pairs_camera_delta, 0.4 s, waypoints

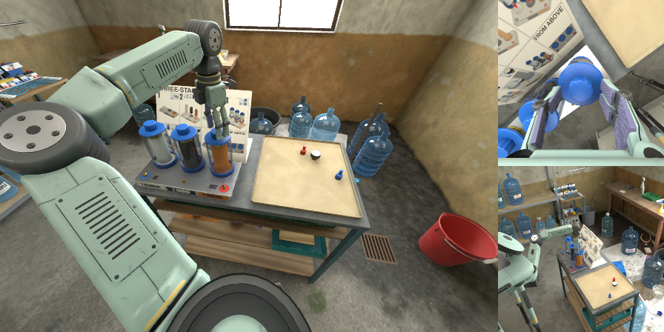R -109 -126 596, 0 71 70, 63 55 -55, 66. Camera 558, 0 -71 -70

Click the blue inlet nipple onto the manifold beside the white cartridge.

position x=+13 y=-9 z=-11 rotation rx=+1.5 ry=-0.1 rz=-1.1
